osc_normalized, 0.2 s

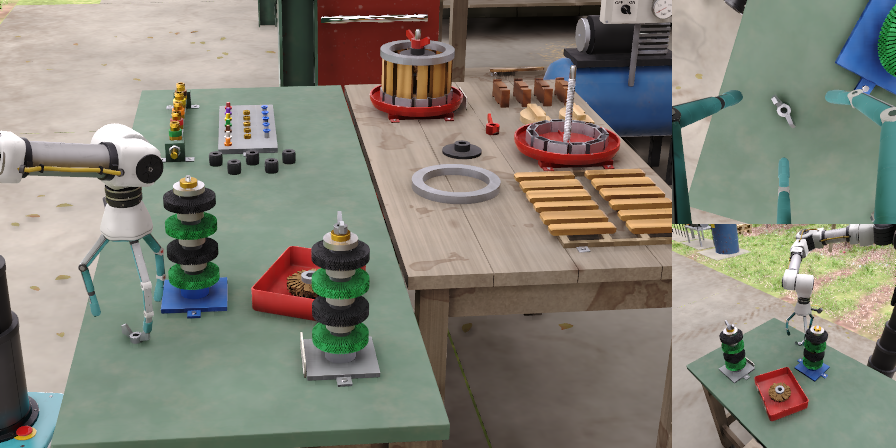R 419 -295 59, 0 0 -100, 100 7 0, 113, tips 0 -63 199, 54 32 200, -54 31 200. Base. Camera 889 -1899 947, -7 91 -41, 100 8 0

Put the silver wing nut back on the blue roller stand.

[0.003, -0.005, -0.056, 0.005, 0.003, 0.066, -0.14, 0.000, 0.061, 0.006, -0.043, -0.029, 0.001, 0.046, -0.026, 0.000, 0.000, 0.000, 0.000]
